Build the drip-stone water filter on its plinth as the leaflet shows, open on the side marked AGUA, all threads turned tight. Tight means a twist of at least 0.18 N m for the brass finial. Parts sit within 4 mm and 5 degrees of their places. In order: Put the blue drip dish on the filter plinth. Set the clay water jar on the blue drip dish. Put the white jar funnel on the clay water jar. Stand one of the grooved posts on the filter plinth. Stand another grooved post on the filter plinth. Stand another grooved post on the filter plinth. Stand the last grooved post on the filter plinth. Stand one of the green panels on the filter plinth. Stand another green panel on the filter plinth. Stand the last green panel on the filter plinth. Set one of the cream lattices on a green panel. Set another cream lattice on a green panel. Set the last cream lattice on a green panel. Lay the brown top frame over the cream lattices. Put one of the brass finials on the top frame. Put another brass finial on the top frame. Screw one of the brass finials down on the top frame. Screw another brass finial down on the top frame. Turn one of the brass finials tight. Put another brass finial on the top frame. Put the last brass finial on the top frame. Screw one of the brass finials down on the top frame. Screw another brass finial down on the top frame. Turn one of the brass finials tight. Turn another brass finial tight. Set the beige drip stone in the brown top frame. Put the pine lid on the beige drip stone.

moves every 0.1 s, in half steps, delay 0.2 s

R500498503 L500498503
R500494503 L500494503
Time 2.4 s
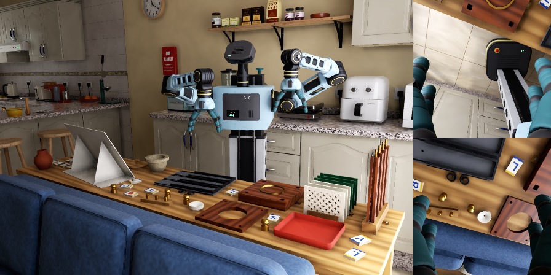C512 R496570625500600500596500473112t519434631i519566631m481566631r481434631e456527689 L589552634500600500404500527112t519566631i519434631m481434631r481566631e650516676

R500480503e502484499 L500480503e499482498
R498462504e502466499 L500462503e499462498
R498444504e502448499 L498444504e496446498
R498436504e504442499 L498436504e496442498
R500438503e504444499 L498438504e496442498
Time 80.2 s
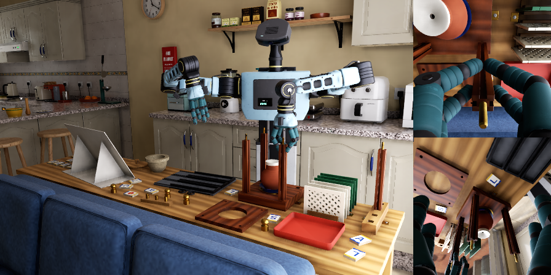C512 R493556613521598498510500600112t519434631i519566631m481566631r481434631e456523683 L573582581501600500581500441003t518511629i519492628m481484631r481518631e647516596

Lm500495500r500504500
Li500497500
hold
hold
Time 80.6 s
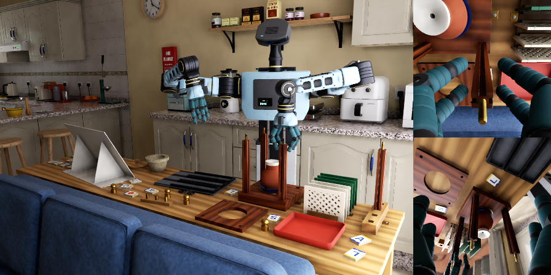C512 R493556613521598498510500600112t519434631i519566631m481566631r481434631e456523683 L573581581500600500581500441033t518525631i519476631m481474631r481526631e647516596

hold
hold
hold
hold
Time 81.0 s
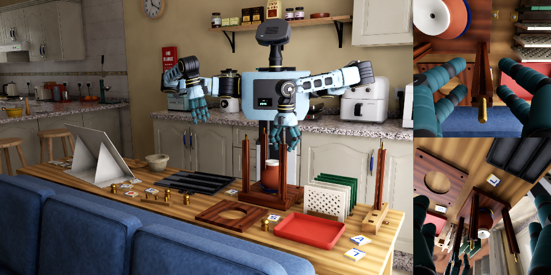C512 R493556613521598498510500600112t519434631i519566631m481566631r481434631e456523683 L573581581500600500581500441035t518525631i519474631m481474631r481526631e647516596

hold
L503476503
L503452503
L503430500e502470509
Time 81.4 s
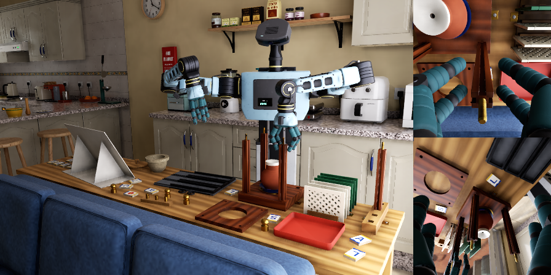C512 R493556613521598498510500600112t519434631i519566631m481566631r481434631e456523683 L573581581500600500581500441035t518525631i519474631m481474631r481526631e647516596

L506416500t500499500i500501500m500501500r500499500e502462511
L513402497t500496499i500506499m500506499r500494499
L526392493t500499500i500501500m500501500r500499500
L557404483500498500500t500497499i500505499m500505499r500495499
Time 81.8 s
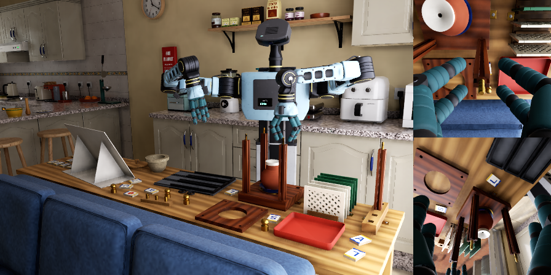C512 R493556613521598498510500600112t519434631i519566631m481566631r481434631e456523683 L573570581500600500581500441034t518525631i519475631m481475631r481525631e647512597

L586424474t500501500i500499500m500499500r500501500
L610458465e582498524
L622486461500500500500t500501501r500502501e589510526
L627508457m500499501e589520529
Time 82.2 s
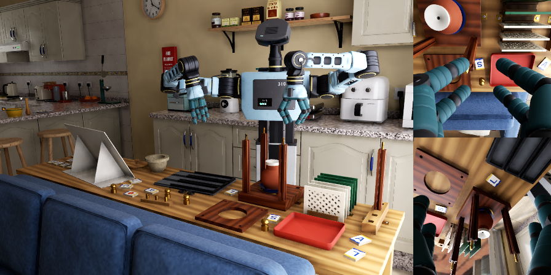C512 R493556613521598498510500600112t519434631i519566631m481566631r481434631e456523683 L582555578500600500581500441029t518523630i519478631m481478630r481522630e654507600

L627518457
L628522458
L626524460
L626526460
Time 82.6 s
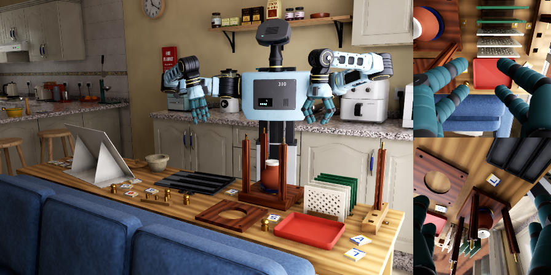C512 R493556613521598498510500600112t519434631i519566631m481566631r481434631e456523683 L600555571499600500581501441031t518524631i519477631m481476631r481524631e669509605

L628526458e558526537
L628526458
L628524458
L628526458
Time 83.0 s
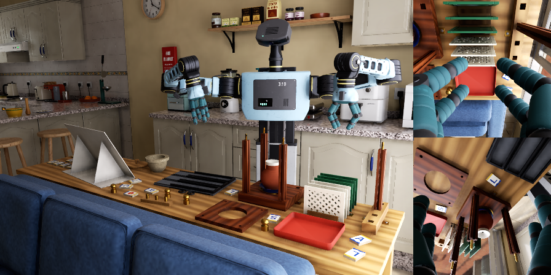C512 R493556613521598498510500600112t519434631i519566631m481566631r481434631e456523683 L624559563499600500581501441031t518524631i519477631m481476631r481524631e681515612

L623526459499498498500
L607522465
L587518472
L555512484
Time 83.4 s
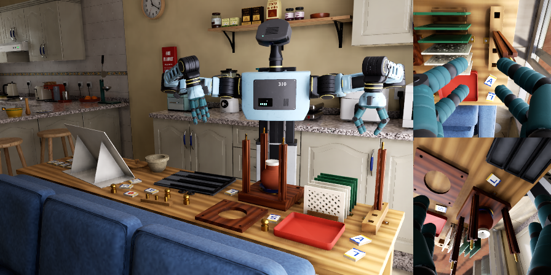C512 R493556613521598498510500600112t519434631i519566631m481566631r481434631e456523683 L644563556499600500581501442031t518524631i519477631m481476631r481524631e688519618

L529506494
hold
hold
hold
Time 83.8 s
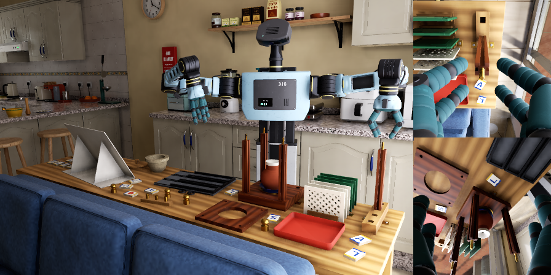C512 R493556613521598498510500600112t519434631i519566631m481566631r481434631e456523683 L653565554499600500581501442031t518524631i519477631m481476631r481524631e691522620

hold
hold
L497500503
hold
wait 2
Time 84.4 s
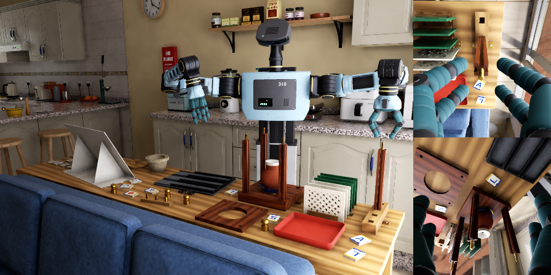C512 R493556613521598498510500600112t519434631i519566631m481566631r481434631e456523683 L653565554499600499581500442031t518524631i519477631m481476631r481524631e691522620

L500498503
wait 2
L500518506
L500538506502502499500
L501564507e502510499
L500576506t500494500i500505501m500507500r500494500e502512499
